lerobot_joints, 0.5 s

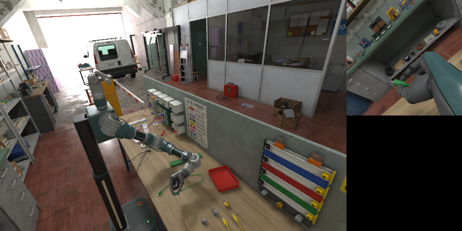R joints 49 -1 79 76 57 92 -2, 241 -574 1012, -56 -79 -25, -80 60 -9, 2, tips 15 35 124, 16 58 126, 7 45 63, -10 44 56, -22 42 50. Torso joints 801. Base. Camera -7 -1148 1763, 40 80 -44, 86 -49 -11
{"j1.pos": 48.8, "j2.pos": -0.9, "j3.pos": 78.7, "j4.pos": 75.9, "j5.pos": 57.0, "j6.pos": 91.9, "j7.pos": -2.4, "grip.pos": 2, "thumb_x.pos": 14.5, "thumb_y.pos": 34.8, "thumb_z.pos": 123.8, "index_x.pos": 15.7, "index_y.pos": 58.5, "index_z.pos": 125.5, "middle_x.pos": 6.6, "middle_y.pos": 45.2, "middle_z.pos": 63.0, "ring_x.pos": -9.9, "ring_y.pos": 43.5, "ring_z.pos": 55.6, "little_x.pos": -21.9, "little_y.pos": 42.1, "little_z.pos": 50.5, "t1.pos": 801.0, "forward.pos": 0.0, "left.pos": 0.0, "turn_left.pos": 0.0}

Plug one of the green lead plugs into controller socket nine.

{"j1.pos": 32.4, "j2.pos": -9.5, "j3.pos": 61.9, "j4.pos": 89.8, "j5.pos": 54.7, "j6.pos": 78.5, "j7.pos": -0.3, "grip.pos": 0, "thumb_x.pos": 16.7, "thumb_y.pos": 51.4, "thumb_z.pos": 117.9, "index_x.pos": 18.3, "index_y.pos": 42.4, "index_z.pos": 119.6, "middle_x.pos": 6.5, "middle_y.pos": 45.2, "middle_z.pos": 63.0, "ring_x.pos": -10.0, "ring_y.pos": 43.7, "ring_z.pos": 55.4, "little_x.pos": -21.6, "little_y.pos": 42.1, "little_z.pos": 50.4, "t1.pos": 800.2, "forward.pos": 0.0, "left.pos": 0.0, "turn_left.pos": 0.0}
